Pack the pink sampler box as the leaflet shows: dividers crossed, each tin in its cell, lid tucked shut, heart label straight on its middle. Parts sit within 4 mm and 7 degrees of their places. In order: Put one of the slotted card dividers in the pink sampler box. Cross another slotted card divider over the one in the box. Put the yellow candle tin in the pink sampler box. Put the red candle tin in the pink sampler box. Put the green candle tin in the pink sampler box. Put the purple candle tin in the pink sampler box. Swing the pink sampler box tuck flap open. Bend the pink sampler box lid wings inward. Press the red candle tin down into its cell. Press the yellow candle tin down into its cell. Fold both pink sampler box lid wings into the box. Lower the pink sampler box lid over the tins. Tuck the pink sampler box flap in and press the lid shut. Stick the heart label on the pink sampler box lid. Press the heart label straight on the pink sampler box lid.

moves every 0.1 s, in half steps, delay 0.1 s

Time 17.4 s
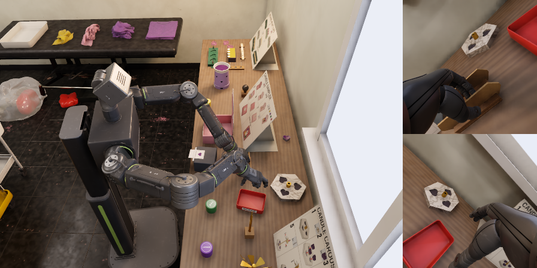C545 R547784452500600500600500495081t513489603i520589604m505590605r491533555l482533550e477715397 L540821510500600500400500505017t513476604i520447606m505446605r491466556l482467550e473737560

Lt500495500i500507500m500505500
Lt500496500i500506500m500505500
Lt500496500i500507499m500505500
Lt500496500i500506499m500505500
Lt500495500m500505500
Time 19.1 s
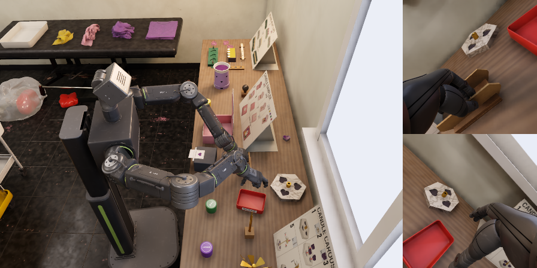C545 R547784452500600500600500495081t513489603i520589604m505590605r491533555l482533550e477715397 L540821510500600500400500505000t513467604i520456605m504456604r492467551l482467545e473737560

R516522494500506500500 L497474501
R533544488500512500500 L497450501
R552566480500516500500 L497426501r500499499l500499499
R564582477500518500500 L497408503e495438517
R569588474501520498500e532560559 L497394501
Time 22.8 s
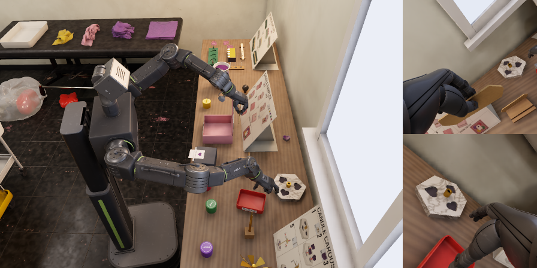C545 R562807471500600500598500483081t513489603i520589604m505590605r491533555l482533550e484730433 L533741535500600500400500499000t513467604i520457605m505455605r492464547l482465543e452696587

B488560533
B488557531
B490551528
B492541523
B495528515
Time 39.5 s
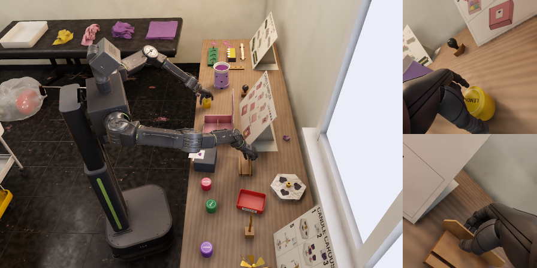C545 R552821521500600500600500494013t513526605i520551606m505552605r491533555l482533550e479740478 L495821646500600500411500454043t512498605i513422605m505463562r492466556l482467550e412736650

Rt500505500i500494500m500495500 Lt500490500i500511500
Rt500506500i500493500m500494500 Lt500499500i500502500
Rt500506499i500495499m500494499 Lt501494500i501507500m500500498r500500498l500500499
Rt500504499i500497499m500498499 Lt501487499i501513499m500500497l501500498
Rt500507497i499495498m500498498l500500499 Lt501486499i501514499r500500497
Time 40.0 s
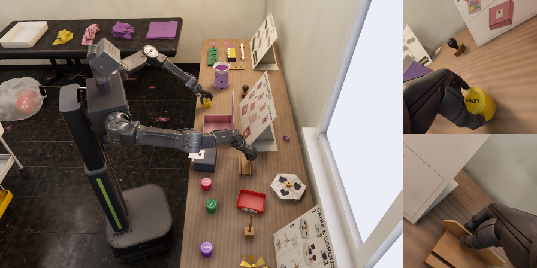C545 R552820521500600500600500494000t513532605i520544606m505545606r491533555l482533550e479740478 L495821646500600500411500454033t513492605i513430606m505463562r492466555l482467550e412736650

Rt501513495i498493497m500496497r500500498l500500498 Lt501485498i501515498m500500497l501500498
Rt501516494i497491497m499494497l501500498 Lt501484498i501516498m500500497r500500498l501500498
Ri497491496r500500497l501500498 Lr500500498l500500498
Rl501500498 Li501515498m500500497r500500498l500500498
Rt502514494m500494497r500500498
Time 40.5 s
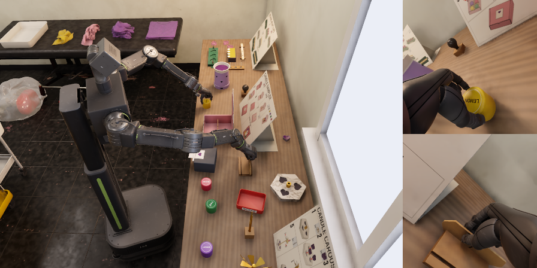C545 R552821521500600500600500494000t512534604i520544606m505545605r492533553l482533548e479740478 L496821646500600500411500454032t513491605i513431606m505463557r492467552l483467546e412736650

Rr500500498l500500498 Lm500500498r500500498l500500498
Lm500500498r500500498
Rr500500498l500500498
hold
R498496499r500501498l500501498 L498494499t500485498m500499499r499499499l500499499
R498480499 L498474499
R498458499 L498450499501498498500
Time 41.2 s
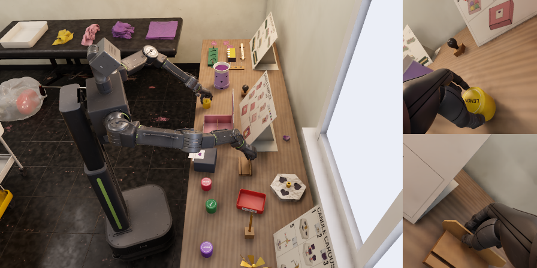C545 R552820521500600500600500494000t513534604i520544606m505545605r492534549l482534544e479739478 L496821646500600500411500454032t513491605i512431606m505462553r492466548l482466544e412736650

R496428498 L492428510501494498500
R492408499500498500500m500495498r500501499l500501499e500442474 L482416523500488500500r500499499l500499499
R468400498500490500500 L466426551500476500500
R442404500500478500500 L449442576500464500500
R410424497500466500500 L439460596500454500500
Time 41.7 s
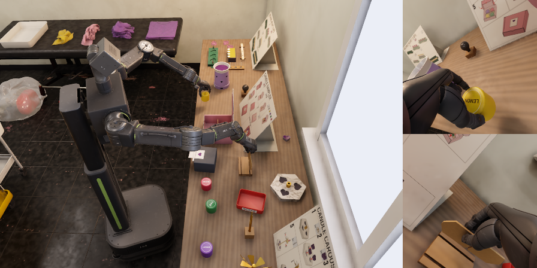C545 R549804521501600500600499499000t513534604i520544605m506545605r492535548l482535543e478728470 L492807653501600500417500444032t512491605i512431605m505462553r492465547l482465543e404729654

R387444501500456500500m499494497r500501499e473450413 L434468602500450500500e454486522
R375462504501452503500e471462419 L432472606502448501500
R374472513501450503500e472470432 L434474607502448501500
R379480526501448503500 L435474605502450501500
R384484539499448502500 L437478599500452500500
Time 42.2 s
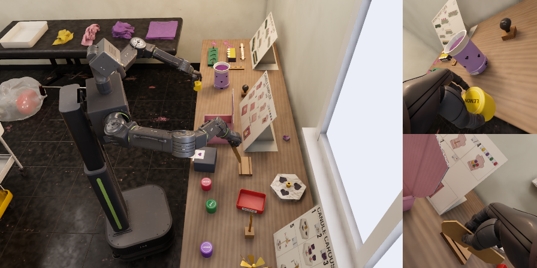C545 R526795523501600500595499530000t512534604i520544605m505545605r492536547l482535543e473720453 L478801674501600500441500419032t512491605i512431605m505462553r492465547l482465543e394727658

R391488554499448502500 L446480584500460500500
R396490567499448502500 L458484565500468500500
R401492578501448503500e510488528 L475488539502480501500
R406496586501448503500e516484546
R412498593501448503500 L494496504
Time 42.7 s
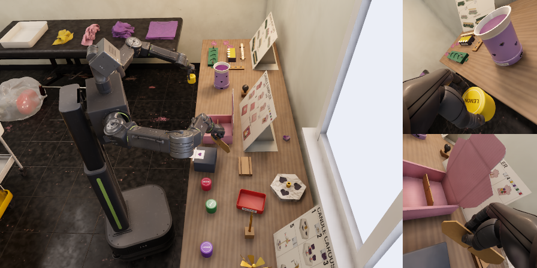C545 R505793537501600500578499562000t512534604i520544605m505545605r492536547l482535543e473717455 L471799687501600500459500409032t512491605i512431605m505462553r492465547l482465543e390727659

R418500598499448502500
R428502600499448502500
R438502602502448501500
R454506600502448501500e516490591
R471510596502448501500
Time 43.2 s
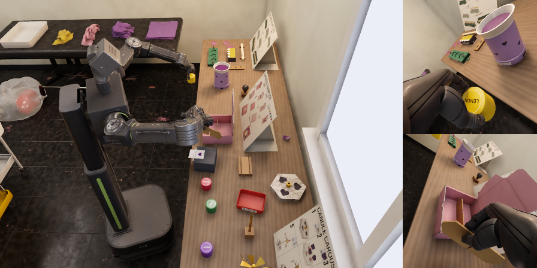C545 R492793558500600499551500586000t512534604i520544605m505545605r492536547l482535543e477716470 L471799687500600500460501408032t512491605i512431605m505462553r492465547l482465543e389727659

R498514594502448501500e509492599
R524516592502450501500e509524588
R553520587503452499500e510560580
R570524581503454499500
R570522566503460499500
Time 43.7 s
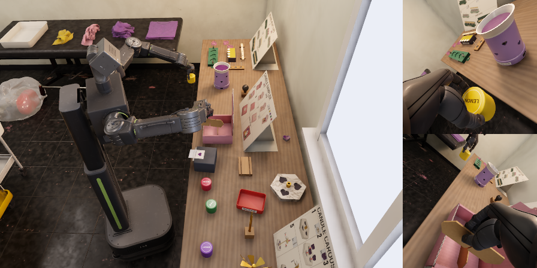C545 R497797576500600498519501598000t512534604i520544605m505545605r492536547l482535543e479721487 L471799687500600501460501408032t512491605i512431605m505462553r492465547l482465543e389727659

R558518548504468500500
R534512527504480500500
hold
Rt503514495
hold
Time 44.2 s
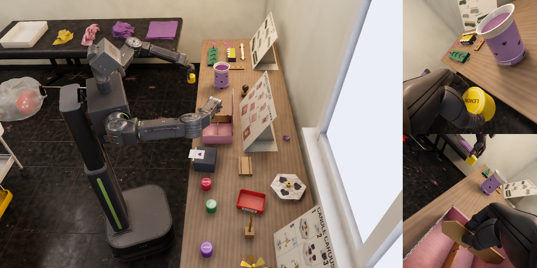C545 R504800583500600500504500600000t512534604i520544605m505545605r492536547l482535543e479733494 L471799687500600500460501408032t512491605i512431605m505462553r492465547l482465543e389727659

hold
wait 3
R500498496
R500498494
hold
hold
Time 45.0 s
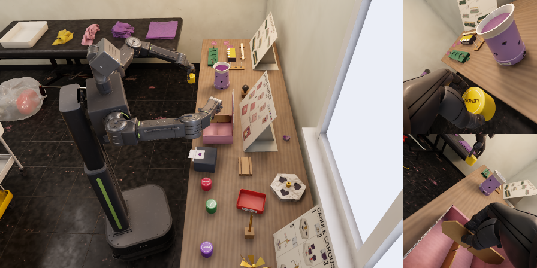C545 R505800583500600500504500600000t513534604i520544605m505545605r492536547l482535543e479733493 L471799687500600500460501408032t512491605i512431605m505462553r492465547l482465543e389727659

hold
R496516498505504498500
R496536498510510498500
R496558498512512496500
R497570497512510496500e497540503
R497572497
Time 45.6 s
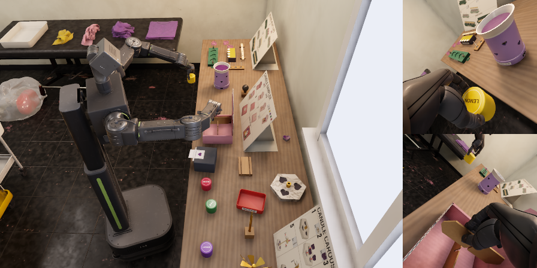C545 R505806583502600505509495599000t513534604i520544605m505545605r492536547l482535543e479737492 L471799687500600500460501408032t512491605i512431605m505462553r492465547l482465543e389727659

R497568497
R497556497
R497546497
R496536498
R496530498
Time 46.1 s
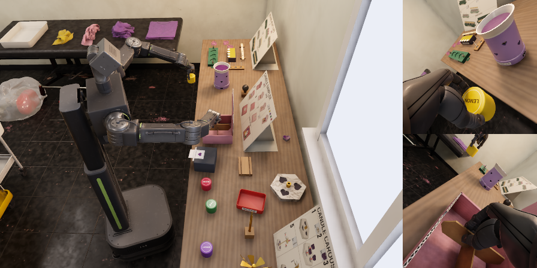C545 R505818583503600507510492599000t513534604i520544605m505545605r492536547l482535543e477745494 L471799687500600500460501408032t512491605i512431605m505462553r492465547l482465543e389727659

R498518499
R499510497500502500500
hold
hold
hold
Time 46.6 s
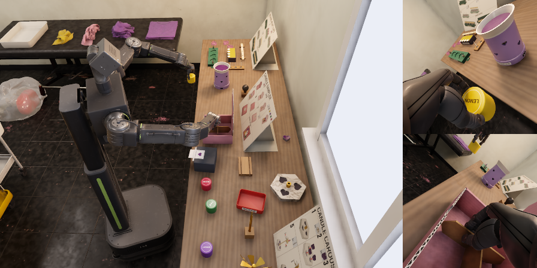C545 R505822583503600507511492599000t513534604i520544605m505545605r492536547l482535543e477747495 L471799687500600501460501408032t512491605i512431605m505462553r492465547l482465543e389727659

Rt503511496i499494498m499495497
Rt501504499i500498499m500498499
Rt500499500i500501500m500501500
Rt500499500m500501500
Rt500498500i500502500m500502500
Rt500498500i500502500m500503500
Rt500494500i499507500m500506500r500499501l500500501
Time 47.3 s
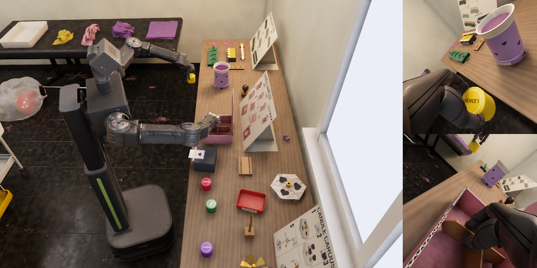C545 R505822583503600507511492599004t513531605i520546606m505548605r492536547l482535543e477747495 L471799687500600500460501408032t512491605i512431605m505462553r492465547l482465543e389727659

Rt500495500i500506500m500505500r500498503
Ri500505500r500499505l500498504
Rl500499503
Rr500500502l501499505
Rr500500503
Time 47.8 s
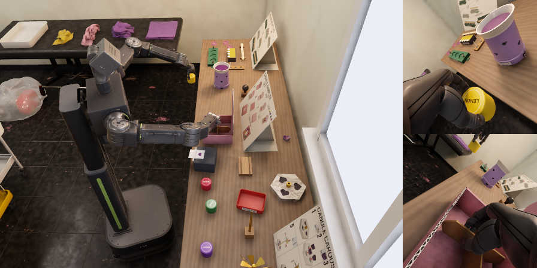C545 R505822583503600507511492599014t513526604i520553606m505553605r492534552l482534547e477747495 L471799687500600500460501408032t512491605i512431605m505462553r492465547l482465543e389727659

Rl501499502
Rl500500501
Rr500500502l500500501
Rl500500501
hold
R497486497 L499488497
R497464497 L501474498
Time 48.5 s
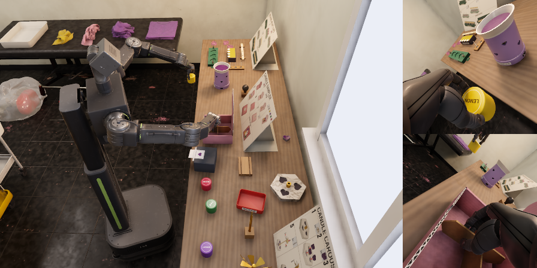C545 R505822583503600507511492599014t513526605i520553606m505553605r492534555l482533550e477747495 L471799687500600500460501408032t512491605i512431605m505462553r492465547l482465543e389727659

R497432497 L503460497
R498402495e512430481 L503456497
R496394472499502497500e514410467 L502462496
R493406432498508495500 L499476497
R490432394494512493500 L499486497500502500500
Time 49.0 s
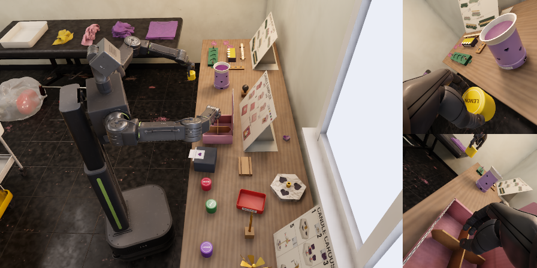C545 R505805580504600507512493599014t513526605i520553606m505553605r492534555l482533550e480732489 L471792687500600500460500408032t512491605i512431605m505462553r492465547l482465543e388725659

R486458366495516491500e495416392
R487476354493518491500e487448380
R491486349493518491500 L499496497500500500500
R499492350491518490500
R510498350491520490500
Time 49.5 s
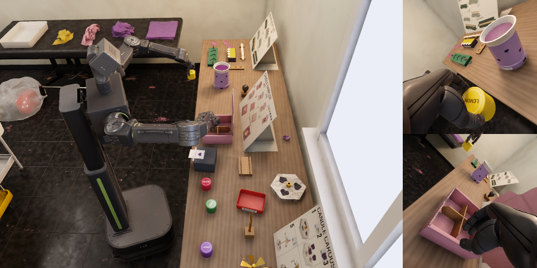C545 R504799552512599502524495597014t513526605i520553606m505553605r492534555l482533550e477721464 L471791687500600500459500409032t512491605i512431605m505462553r492465547l482465543e388725659

R525504352491520490500e458520381
R540510356491520490500e457522395
R553516362491520490500e458526413
R566522367491518490500e459526427
R572524374491518490500e467522445 Le507500499
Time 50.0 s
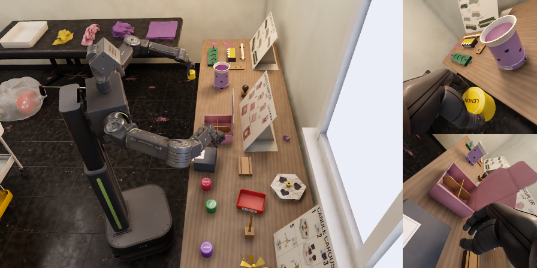C545 R512801523519598495536498593014t513526605i520553606m505553605r492534555l482533550e468725443 L471791687500600500459500409032t512491605i512431605m505462553r492465547l482465543e388725659

R576524380491518490500e471520455
R568522394491516490500e479524467
R556520413493514491500
R541512439
R523506466498506495500
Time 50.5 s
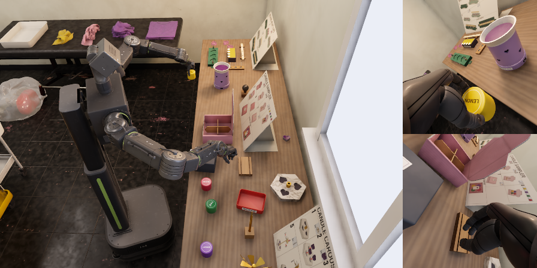C545 R526805503524596488546500589014t513526605i520553606m505553605r492534555l482533550e463729436 L471791687500600500459500409032t512491605i512431605m505462553r492465547l482465543e388724659

hold
hold
hold
hold
hold
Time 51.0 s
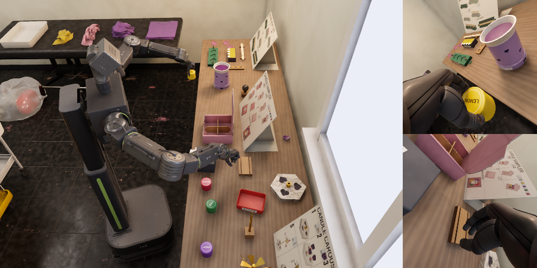C545 R527806501525596487547500588014t513526605i520553606m505553605r492534555l482533550e463729436 L471791687500600500459500409032t512491605i512431605m505462553r492465547l482465543e389724659

hold
hold
R497498501
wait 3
B500499499
B497493493
B492482482
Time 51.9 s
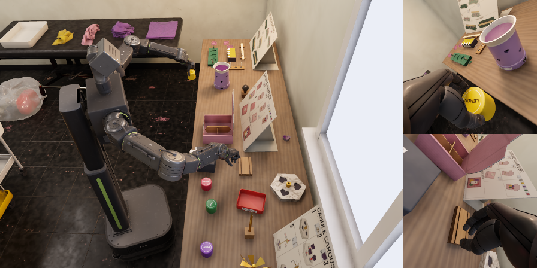C545 R527806501525596487547500588014t513526605i520553606m505553605r492534555l482533550e462729434 L472791687500600500459500409032t512491605i512431605m505462553r492465547l482465543e389724658

B485469469
B479458457
B475450449
R496500494 B473446444
B472444442
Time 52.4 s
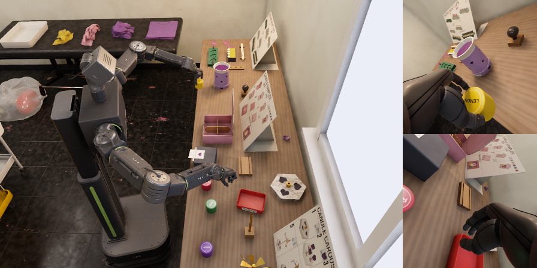C545 R518806457523596484559500581014t513526605i520553606m505553605r492534555l482533550e441729397 L489791649500600500447500415032t512491605i512431605m505462553r492465547l482465543e404724630

B473446444
B475452450
B480460459
B486471470
B493484483
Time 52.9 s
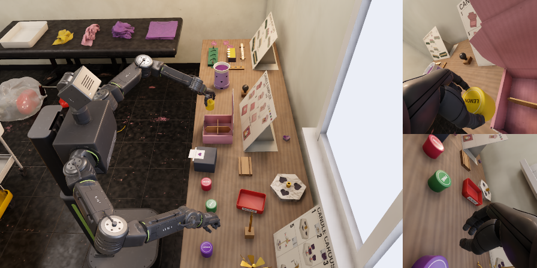C545 R496806405520596480572499569014t513526605i520553606m505553605r492534555l482533550e414729362 L502790598500600501433501426032t512491605i512431605m505462553r492465547l482465543e416724597

hold
hold
hold
hold
hold
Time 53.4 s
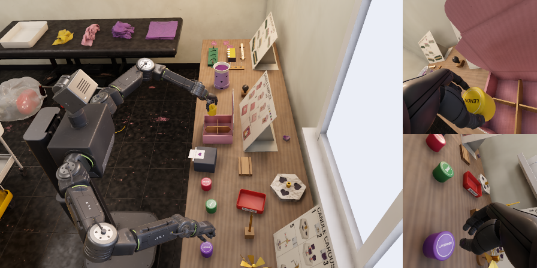C545 R495806401519596479574500568014t513526605i520553606m505553605r492534555l482533550e412729360 L504792595500600500431500427032t512491605i512431605m505462553r492465547l482465543e416724596

hold
hold
hold
hold
hold
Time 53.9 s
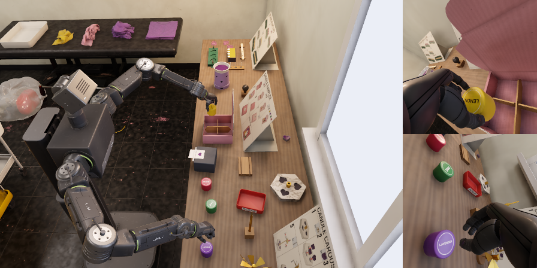C545 R494806401519596479574500568014t513526605i520553606m505553605r492534555l482533550e412729360 L504791594500600500431500427032t512491605i512431605m505462553r492465547l482465543e416724596

hold
L499512493
L498528488
L499540487
L497540486
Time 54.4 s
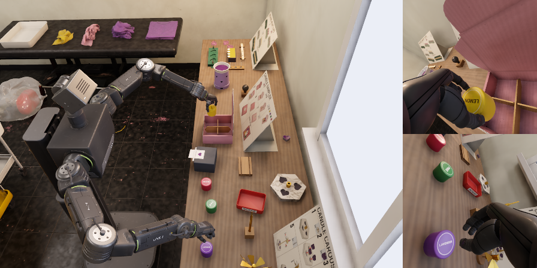C545 R494806401519596479574500568014t513526605i520553606m505553605r492534555l482533550e412729360 L504794593500600500431500428032t512491605i512431605m505462553r492465547l482465543e417726595

L498528490500502500500
hold
hold
hold
hold
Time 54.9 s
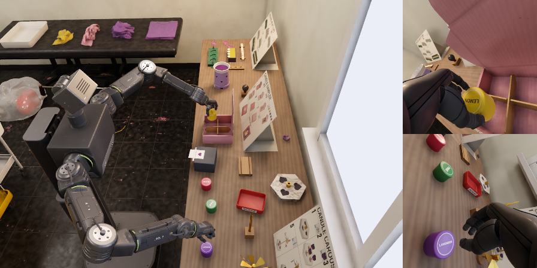C545 R494806401519596479574500568014t513526605i520553606m505553605r492534555l482533550e412729360 L504799592500600500431500428032t512491605i512431605m505462553r492465547l482465543e418727594

L496518500
L496540500498500499500
L495560502
L497570503
L497570501e522524483
L497564501e523520481
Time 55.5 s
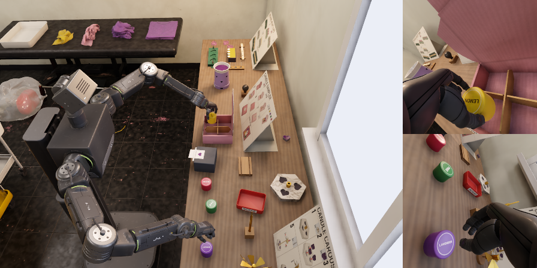C545 R494806401519596479574500568014t513526605i520553606m505553605r492534555l482533550e412729360 L503808592500600499431500428032t512491605i512431605m505462553r492465547l482465543e421731593

L496552498
L496542500
L496534498
L498526499
L498516499
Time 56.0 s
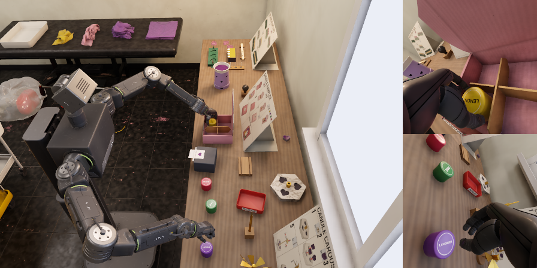C545 R494806401519596479574500568014t513526605i520553606m505553605r492534555l482533550e412729360 L503819592500600499431500428032t512491605i512431605m505462553r492465547l482465543e424735590

hold
hold
hold
L496500498t501488499i501511499r500499500
Lt500496500i500504500
Lt500501500i500499500r500501500
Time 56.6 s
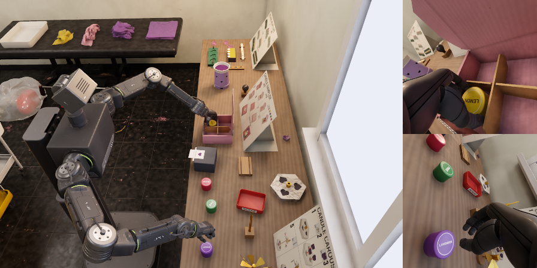C545 R494806401519596479574500568014t513526605i520553606m505553605r492534555l482533550e412729360 L503821592500600499431500428033t512492605i512430605m505462553r492464547l482465543e424735590

L498498499t500501500i500499500r500501500
Lt500502500i500498500
Lt500502500i500498500
Lt500503500i500498500
Lt500502500m500500501r500500501l500500501
Lt500501500m500501504l500501503
Lm500500505r500500504l500501505
Lm500500505r500501504l500500503
Lm500500505l500500502
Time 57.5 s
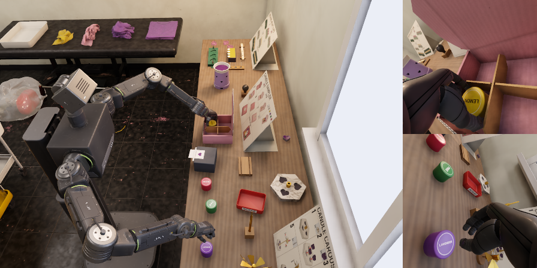C545 R494806401519596479574500568014t513526605i520553606m505553605r492534555l482533550e412729360 L503821592500600499431500428038t512496605i512427605m505463557r492466550l482466546e424735590

Lm500501504l500500501
Rt500494500i500505500m500505500 L498486499r500500502l500500501
Rt500489500i500511500m500511500 L496464500500498500500l500500501
Rt500484500i500516500m500516500 L490434498m500500501r500500502l500500501
Rt500482500i500518500m500518500 L479404498501500498500r500500502l501501502
